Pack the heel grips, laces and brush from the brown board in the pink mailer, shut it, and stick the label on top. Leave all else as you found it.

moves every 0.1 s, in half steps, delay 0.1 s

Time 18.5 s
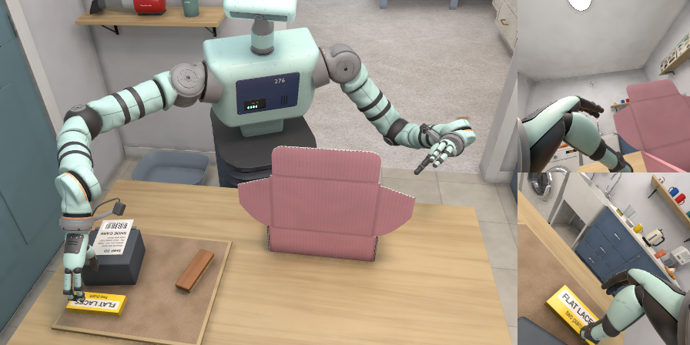C538 R403691408500600500487500401065t512501604i518578606m503578605e382650502 L593673474426537444492578562081t513510603i518411604m503410605e604711571

hold
R500500502
R500526502
R500554502
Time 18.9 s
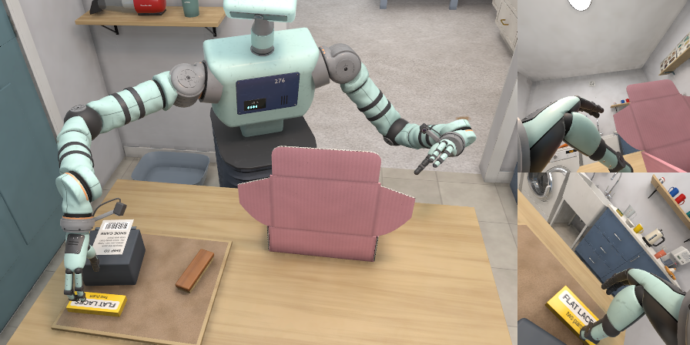C538 R403691408500600500487500401065t512501604i518578606m503578605e383650502 L593673474426537444492578562081t513510603i518411604m503410605e604711571

R498564502
R498560502500498500500t500503500i500499500m500497500
R500546504t500509500i500493500m500492500
R500532504t500512500i500490500m500488500
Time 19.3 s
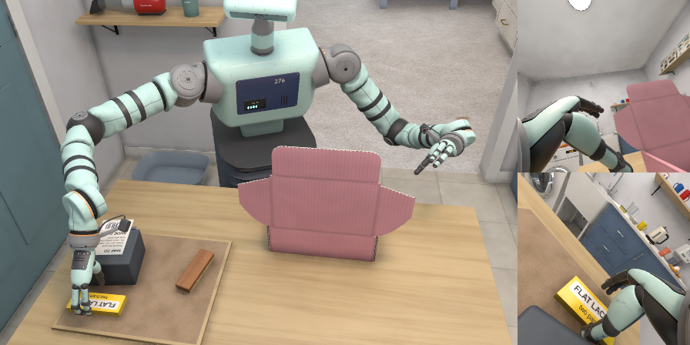C538 R403704408500600500487500401064t512501604i518578606m503577605e383655502 L593673474426537444492578562081t513510603i518411604m503410605e604711571

R500516502t500512500i500490500m500488500
Rt500510500i500490500m500493500
Rt500503500i500491500m500495500
Rt500503499i500499499m501497499
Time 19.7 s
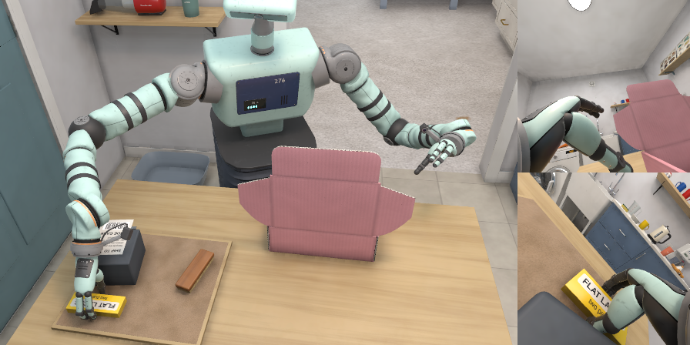C538 R403709408500600500487500401042t512513605i518568606m503567606e383657502 L593673474426537444492578562081t513510603i518411604m503410605e604711571

R502494504t501510499i500497499m501495499
R507462505t501516498i500493499m500494499
R513426506t501515498
R526408515t501517497i500490499m500491498
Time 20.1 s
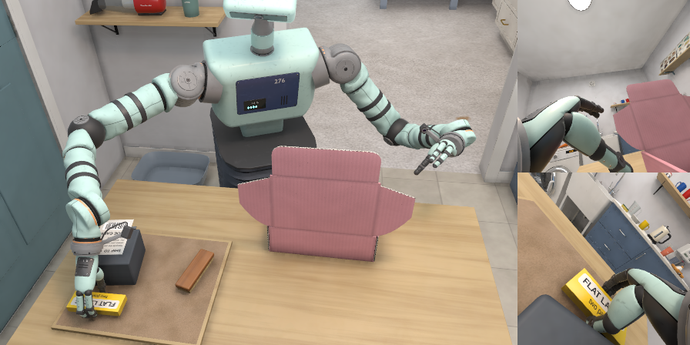C538 R403706408500600500488500401040t513514605i518567605m504567605e383656502 L593673473426537444492578562081t513510603i518411604m503410605e604711571

R545406523i500489499
R559416535
R566430546
R570444558
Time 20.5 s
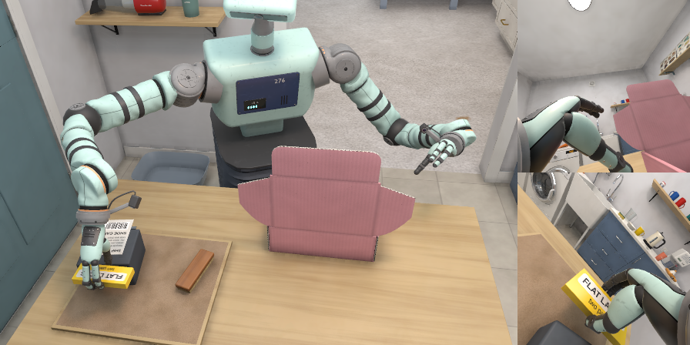C538 R412687413500600500487500401039t513514605i518566606m503566605e382648503 L593673474426537444492578562081t513510603i518411604m503410605e603711571

R573456568
R574468574
R574476577
R572482578
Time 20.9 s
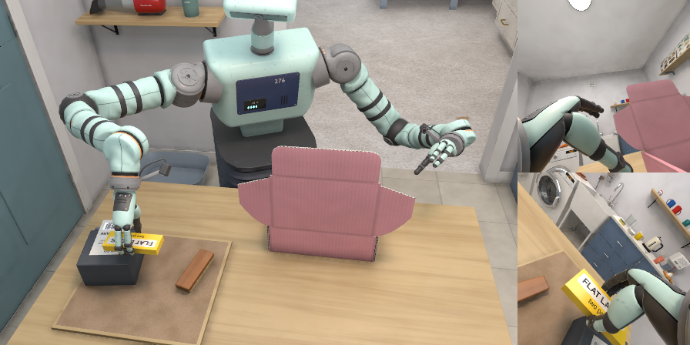C538 R428678426500600499487499401039t513514605i518566606m503566605e381642505 L593673474426537444492578562081t513510603i518411604m503410605e603711571

R572486580
R574492579
R574496577
R576498575502502500500
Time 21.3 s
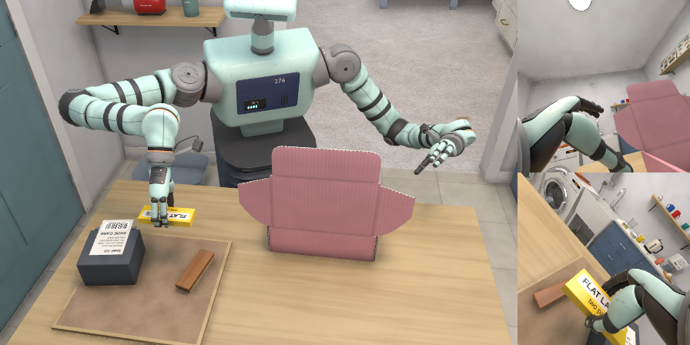C538 R444675443500600499487499401039t513514605i518566606m503566605e382640504 L593673474426537444492578562081t513510603i518411604m503410605e604711571

R582502573
R587504566
R590506559502502500500
R593508551
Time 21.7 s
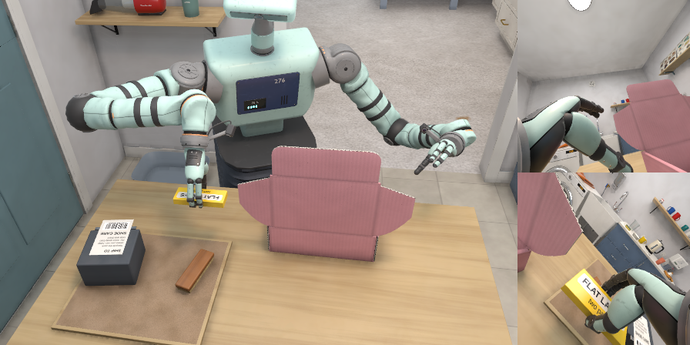C538 R461676459500600499486499401039t513514605i518566606m503566605e391639495 L593673474426537444492578562081t513510603i518411604m503410605e604711571

R598508542
R600510530
R601512518500502498500
R601512506
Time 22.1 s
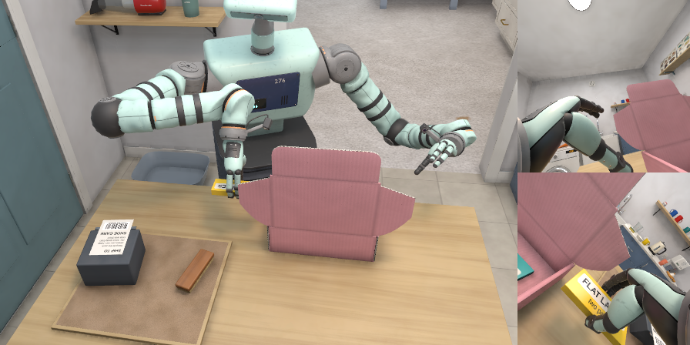C538 R483679467499600500485500401039t513514605i518566606m503566605e412635482 L593673474426537444492578562081t513510603i518411604m503410605e604711571

R602512497e605516473
R601512489500502498500e602524481
R600512482e599528490
R600510474e592534497
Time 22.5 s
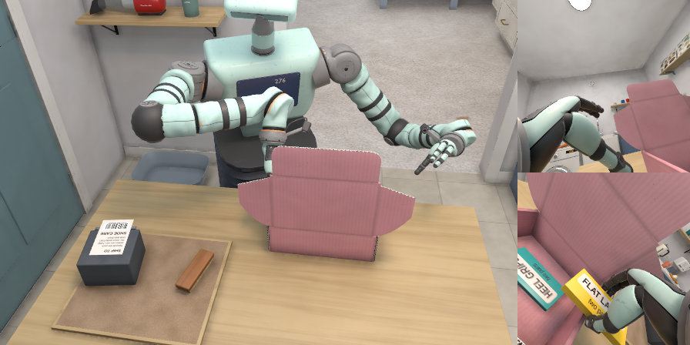C538 R506682467499600500483500401039t513514605i518566606m503566605e437635476 L593673474426537444492578562081t513510603i518411604m503410605e604711572

R595512470e589538503
R583510472500500496500e577538507
R568508478e562536509
R536504485
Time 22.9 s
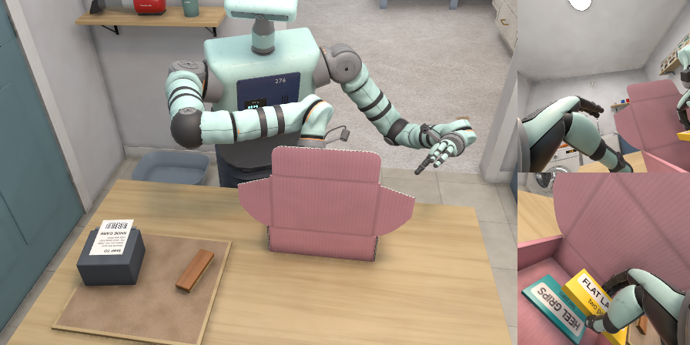C538 R527685461499600501483500402039t513514605i518566606m503566605e457641476 L593673474426537444492578562081t513510603i518411604m503410605e604711572

hold
hold
hold
hold
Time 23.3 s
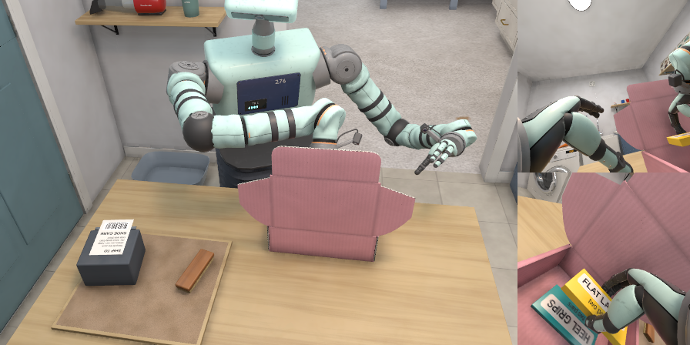C538 R532686459500600500483500401039t513514605i518566606m503566605e461644477 L593673474426537444492578562081t513510603i518411604m503410605e604711572

hold
hold
R494496501
hold
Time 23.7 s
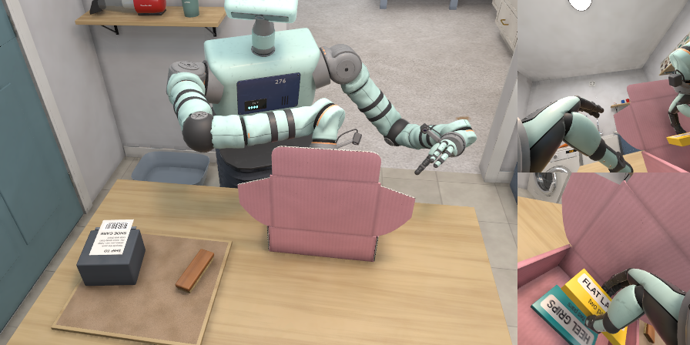C538 R532686459500600500483500401039t513514605i518566606m503566605e461644477 L593673474426537444492578562081t513510603i518411604m503410605e604711571

hold
hold
R498534502
R498570502
